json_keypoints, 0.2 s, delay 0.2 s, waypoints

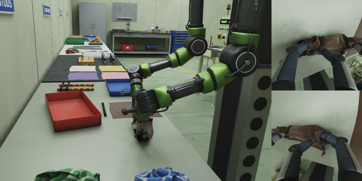R 360 -112 865, 5 39 -92, -10 -91 -40, 6, tips 0 -4 143, 12 8 142, -12 31 146. L 377 33 865, -5 -39 -92, -11 -91 39, 9, tips 0 5 143, 12 -8 142, -12 -35 146. Base. Camera 609 937 1316, -21 -93 -29, -98 21 4
{"right": {"points": [354.6, -158.9, 974.9, 361.5, -99.8, 869.9, 358.8, -123.5, 859.6], "thumb": [0.0, -3.8, 142.6], "index": [11.5, 7.8, 142.3], "middle": [-11.5, 30.7, 146.3]}, "left": {"points": [382.6, 80.0, 975.5, 375.2, 20.4, 870.7, 378.3, 46.5, 859.5], "thumb": [0.0, 4.5, 143.0], "index": [11.5, -7.5, 142.1], "middle": [-11.5, -34.8, 146.4]}, "base": [0.0, 0.0, 0.000]}

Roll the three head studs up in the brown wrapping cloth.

{"right": {"points": [354.2, -154.4, 965.6, 361.8, -97.9, 859.5, 359.5, -116.1, 851.5], "thumb": [0.0, 2.9, 139.3], "index": [11.5, -4.9, 136.3], "middle": [-11.5, -0.7, 136.4]}, "left": {"points": [382.7, 77.1, 965.5, 375.0, 20.1, 859.7, 377.2, 38.3, 851.6], "thumb": [0.0, -2.2, 139.8], "index": [11.5, 3.6, 136.7], "middle": [-11.5, -4.2, 137.7]}, "base": [0.2, -0.2, 0.000]}
